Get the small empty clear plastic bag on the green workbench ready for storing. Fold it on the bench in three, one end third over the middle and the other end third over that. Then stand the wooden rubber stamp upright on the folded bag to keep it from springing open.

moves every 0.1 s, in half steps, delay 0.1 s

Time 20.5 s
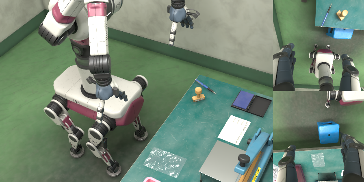C544 R446772512500600500554500584126t500425645i523574647m500574647r477574647e443658569 L523756604500600500446500416126t500576645i523426647m500426647r477426647e517665677

hold
Ri500503499r500503499
Ri500511495r500511495
Ri500517491r500517491
Ri500519489r500519489
Ri500516489r500516489
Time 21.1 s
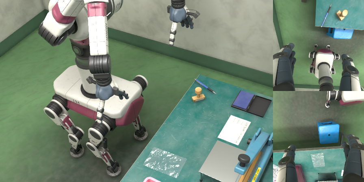C544 R446772512500600500554500584126t500425645i523586641m500574647r477586641e443658569 L523756604500600500446500416126t500576645i523426647m500426647r477426647e517665677

Ri500512491r500512491
Ri500508493r500508493
Ri500505496r500505496
hold
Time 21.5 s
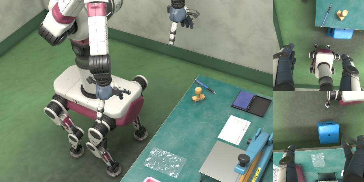C544 R446772512500600500554500584126t500424645i523601630m500574647r477601630e443658569 L523756604500600500446500416126t500576645i523426647m500426647r477426647e517665677

Lt500492504i500504502m500504502r500504502
Lt500462511i500519507m500519507r500519507
Lt500429507i500542510m500542510r500542510
Lt500405489i500553507m500553507r500553507
Lt500415476i500548502m500548502r500548502
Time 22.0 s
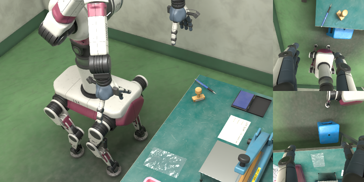C544 R446772512500600500554500584126t500424645i523603629m500574647r477603629e443658569 L523756604500600500446500416085t500546655i523444653m500444653r477444653e517665677

Li500529499m500529499r500529499
Lm500516498
Lt500480487m500518498
Rt500501500m500499500 Lt500483487m500518499
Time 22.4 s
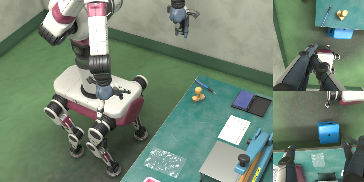C544 R446772512500600500554500584126t500424645i523603629m500574647r477603629e443658569 L523756604500600500446500416000t500480643i523489656m500470658r477489656e517665677

R504502496500496500500t500509500m500491500 Lt500485488i500501500m500518499r500501500
R511508493500490500500t500512500m500488500e495500484 Lt500485487m500521498
R519514486500480500500t500511499m500489499e489500467 Lt500484486
R530520476500472500500t500509499m500490499e493506459 Lt500481483m500518498
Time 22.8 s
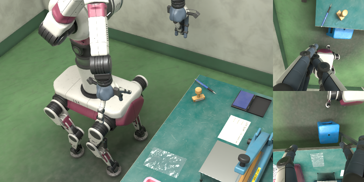C544 R447773512500600500551500586116t500432646i523603629m500565647r477603629e443658567 L523756604500600500446500416000t500482644i523490656m500470658r477490656e517665677

R537526471500466500500t500507500m500489500e498514454 Lt500480483m500513499
R539528471500462500500t500506500m500488500e494516449 Lt500479481m500513499
R539526469500462500500t500506500m500488500e496518451 Lt500480482m500512499
R539524469500462498500t500507500m500488500e498520454 Lt500479480m500511499
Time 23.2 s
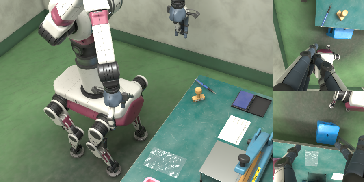C544 R454778506499600500529500596093t500441645i523603629m500552647r477603629e442661557 L523756604500600500446500416000t500484645i523491656m500472658r477491656e517665677

R539526471500462498500t500508500m500488500e496522451 Lt500483483
R539528471498464500500t500509500m500488500e492522451 Lt500483483m500510499
R539528469498464500500t500509500m500488500e492526449 Lt500481481
R539526469500462498500t500509499m500488500e492528451 Lt500483483
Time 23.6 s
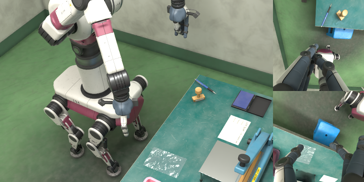C544 R462784500499600500502500600071t500449645i523603629m500537647r477603629e441666547 L523756604500600500446500416000t500486643i523491656m500473658r477491656e517665677

R539524471500462498500t500509500m500488500e490528453 Lm500509499
R539528471500462500500t500509500m500494500e496536453
R541526469498464500500t500511500m500495500e492534455 Lt500479481m500509499
R537526471498464498500t500512500m500496500e494538455 Lt500481483e500500498
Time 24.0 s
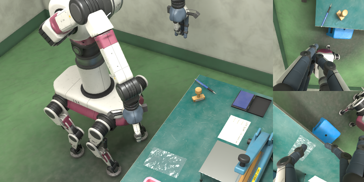C544 R471790493499600501474499597048t500459645i523603629m500524647r477603629e440672537 L523756604500600500446500416000t500487643i523491656m500474658r477491656e517665677

R537526471500462498500t500512500e494542457 Lt500479481
R539526469500462500500t500512500e495546459 Lt500482484
R539528469500464500500t500504499i500499501m500492498r500499501e495550461 Lt500481483
R541528469500464498500t500513496i500495504m500479492r500495504e499554464 Lt500482484
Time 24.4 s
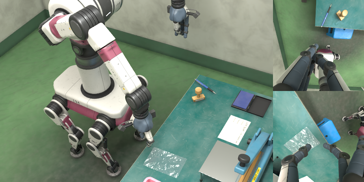C544 R479795487499600500448499586031t500472645i523603629m500521647r477603629e439682528 L523756604500600500446500416000t500487643i523491656m500474658r477491656e517665677

R541526471500462498500t500503499i500499500m500497499r500499500e493556463 Lt500480483
R540528473500462500500t500510497i500497502m500493497r500497502e480566454 Lt500480482
R540526473500462498500t500499501i500503498m500512504r500503498e467578445 Lt500479480
R536528475500464498500i500502499r500502499e461594442 Lt500482484
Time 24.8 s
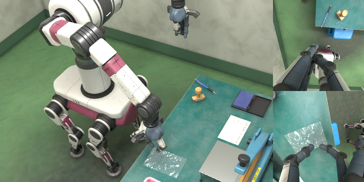C544 R488801481499600501427499568013t500479643i523600631m500510643r477600631e437695519 L523756604500600500446500416000t500486643i523491656m500474658r477491656e517665677

R534522479498470498500t500497502i500502498m500510503r500502498e460598450 Lt500481483
R524516482498478498500e465592463 Lm500509499
R514506481498488498500e474564478 Lt500479481
R505500488e487530491 Lt500480483
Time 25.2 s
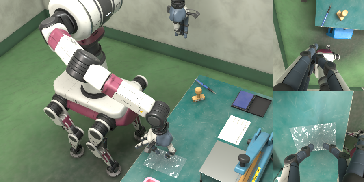C544 R494806476499600501413499550024t500478645i523602630m500520646r477602630e430715509 L523756604500600500446500416000t500487642i523491656m500474658r477491656e517665677

R502498498
Lt500479482
Lt500482484
Lt500479480
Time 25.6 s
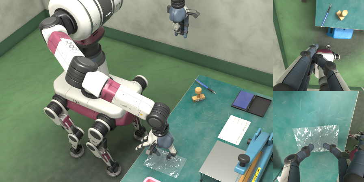C544 R494806475500600500413500549025t500478645i523602629m500520646r477602629e428719508 L523756604500600500446500416000t500487643i523491656m500474658r477491656e517665677

Lt500480483
Lt500483485
R502500500
hold
hold
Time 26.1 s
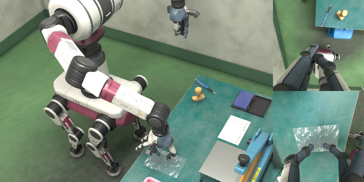C544 R495806475500600500413500549025t500478645i523602629m500520646r477602629e428719508 L523756604500600500446500416000t500487642i523491656m500474658r477491656e517665677

hold
R500506500
R500514500 Lt500480483
R502524500e500524500
R502530500e500532500
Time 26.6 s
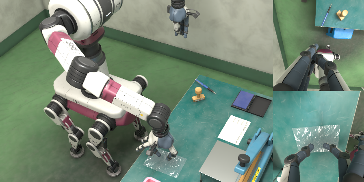C544 R495807475500600500413500549025t500478645i523602629m500520646r477602629e429719508 L523756604500600500446500416000t500487642i523491656m500474658r477491656e517665677

R500526498e500528500 Lt500479482
R502516498e500520500 Lt500480483
R502508500 Lt500481483
R500504500
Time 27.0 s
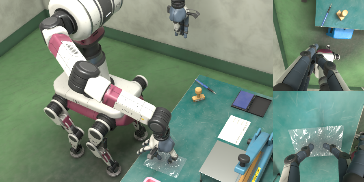C544 R495812475500600500413500549025t500478645i523602629m500520646r477602629e429725508 L523756604500600500446500416000t500487642i523491656m500474658r477491656e517665677

Lt500479482
Lt500480483
Lt500480482
R496506504t500499501 Lt500483485
R489506507m500500501 Lt500479481m500509499
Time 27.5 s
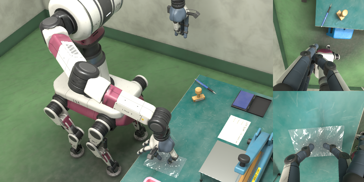C544 R495812475500600500413500549024t500478645i523602629m500520646r477602629e429725508 L523756604500600500446500416000t500486642i523491656m500473658r477491656e517665677

R479506514500502502500 Lt500481483
R468508519500504502500m500501501 Lt500483485
R462508523502506502500
R460508523502506502500
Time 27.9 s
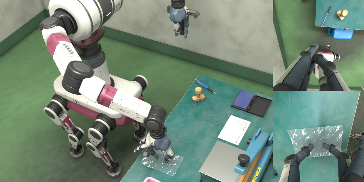C544 R491812477501600499414501550025t500476646i523602629m500519647r477602629e424722506 L523756605500600500446500416000t500486642i523491656m500474658r477491656e517665677

R460508523502504502500
R462508523502504502500t500501499m500503500
R468508519502504502500t500502499
R477508512 Lt500481483
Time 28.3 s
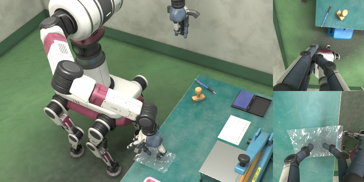C544 R484812482501600499415501553025t500476645i523602629m500519646r477602629e416718503 L523756605500600500446500416000t500486642i523491656m500474658r477491656e517665677

R487508507m500504501
Rt500502500
Lt500480482
Ri500500501m500498500r500500501 Lt500480483
R496506502t500505498i500498502m500492498r500498502 Lt500482485
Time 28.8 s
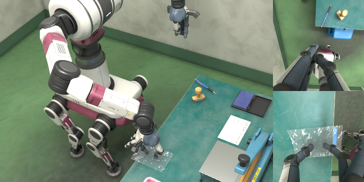C544 R482812483501600499416501554025t500477645i523602629m500520646r477602629e413717502 L523756605500600500446500416000t500486642i523491656m500474658r477491656e517665677

R496500502t500507498i500494505m500490497r500494505
R496492502500502500500i500494505m500493498r500494505e490500497
R490482505497502494500t500503500i500494505m500498500r500494505 Lt500480482
R477478508491500487500t500496502i500504496m500509503r500504496 Lt500481483
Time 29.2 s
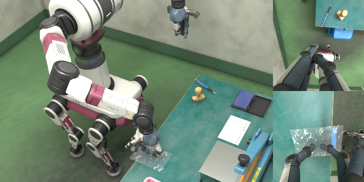C544 R481811483501600499416501554011t500483643i523598633m500511644r477598633e412717502 L523756604500600500446500416000t500486642i523491656m500473658r477491656e517665677

R463484511486500481500i500506495r500506495 Lt500481483
R454494516484500475500 Lt500483485
R469500513490500481500 Lt500480483
hold
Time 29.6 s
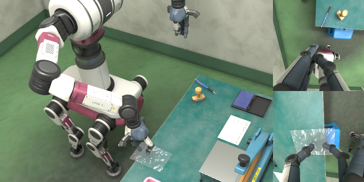C544 R474808486516598489418519553023t500479645i523603629m500520647r477603629e397713499 L523756604500600500446500416000t500486642i523491656m500473658r477491656e517665677

Rt500499500 Lt500481483
R500500500500500500500 Lt500483485
R484500505493500491500 Lt500480482
R465504511486500479500 Lt500481483
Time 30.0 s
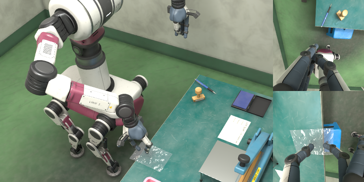C544 R473808486518598487418522553025t500478645i523603629m500520647r477603629e394713499 L523756604500600500446500416000t500486642i523491656m500473658r477491656e517665677

R454506518482500472500 Lt500482484
R454506520482500470500 Lt500482483m500509499
R465518515484500471500 L500500500t500481483
R479532508484498475500 Lt500481484
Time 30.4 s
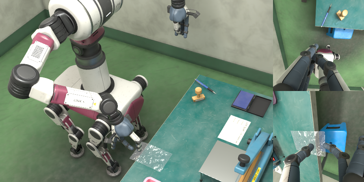C544 R465809489537590476425544549025t500478645i523603629m500520647r477603629e377716499 L523756604500600500446500416000t500486641i523491656m500473658r477491656e517665677

R490536505487498483500
R498530504493500487500 Lt500483486
R500516500 Lt500481483
R500506498498500498500 Lt500482484
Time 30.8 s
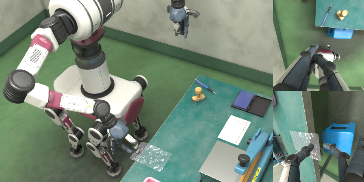C544 R463816490548582469431557545025t500478645i523603629m500520647r477603629e370722500 L523756604500600500446500416000t500486642i523491656m500473658r477491656e517665677

hold
Lt500484486
Lt500482484
Lt500482485m500509500
R498500500
Lm500507499
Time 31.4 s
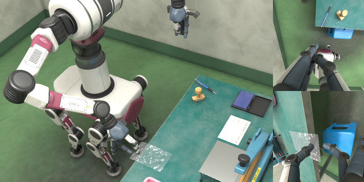C544 R463816490548582469431557545025t500478645i523603629m500520647r477603629e370722500 L523756604500600500446500416000t500485641i523491656m500473658r477491656e517665677

Lt500485487m500512499
Lm500512499
Lm500510499
Lt500486488
R502500498 Lt500489491m500511499
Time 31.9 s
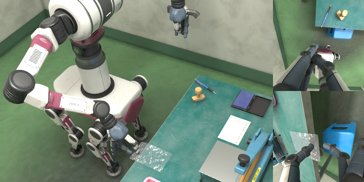C544 R463816490548582469431557545025t500478645i523603629m500520647r477603629e370722500 L523756604500600500446500416000t500481639i523491656m500470658r477491656e517665677

R506500497498500498500 Lt500487489m500513498
R510498495
R513494493 Lt500489490m500512499
R515490493 Lt500489490m500514499
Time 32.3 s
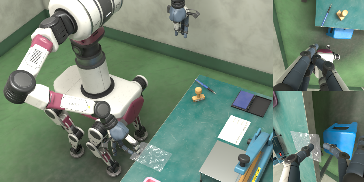C544 R464816489549581468432558544025t500478645i523603629m500520647r477603629e371722500 L523756604500600500446500416000t500480639i523491656m500471657r477491656e517665677

R512490495 Lt500490491m500514499
R506494499502500502500 Lt500488489m500513500
R502498500 Lt500490490
hold
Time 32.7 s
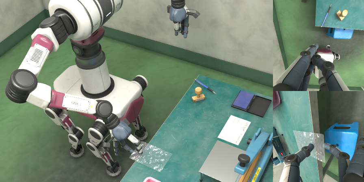C544 R466814488548582469431558545025t500478645i523603629m500520647r477603629e373721499 L523756604500600500446500416000t500479639i523491656m500469658r477491656e517665677

Lt500486487m500516498
Lt500488490
Rt500505500m500495500 Lt500487490m500514498
Lt500489491
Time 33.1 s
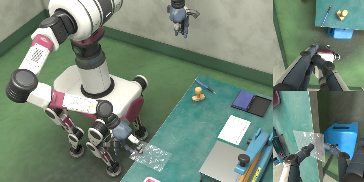C544 R466814488548582469431557545025t500478645i523603629m500520647r477603629e373721499 L523756604500600500446500416000t500480639i523491656m500470658r477491656e517665677

Rt500505500m500495500 Lt500489491m500513498
Rt500505500m500495500 Lt500491492
Rt500505500m500495500 Lt500489490m500514498
Rt500505500m500494500 Lt500491492m500516498
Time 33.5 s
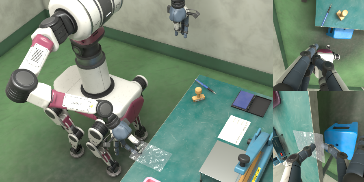C544 R466814488548582469431557545014t500483645i523603629m500515647r477603629e373721499 L523756604500600500446500416000t500479638i523491656m500470657r477491656e517665677

Rt500505500m500494500 Lt500490491m500512500
Rt500505500m500494500 Lt500491491m500516498
Rt500505500m500494500 Lt500489490m500513500
Rt500505500m500494500 Lm500514499
